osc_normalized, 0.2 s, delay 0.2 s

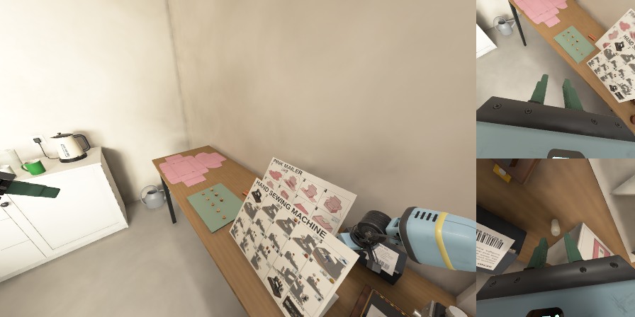R 503 -398 868, 23 2 -97, -8 100 0, 32. L 374 413 1255, 67 -15 -73, -23 -97 0, 30. Base. Camera 116 2 1464, 89 2 -45, 2 -100 0

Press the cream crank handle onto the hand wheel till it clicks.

[0.002, -0.001, -0.063, 0.000, 0.000, 0.000, 0.41, 0.000, 0.000, 0.000, 0.000, 0.000, 0.000, 0.46, 0.000, 0.000, 0.000]
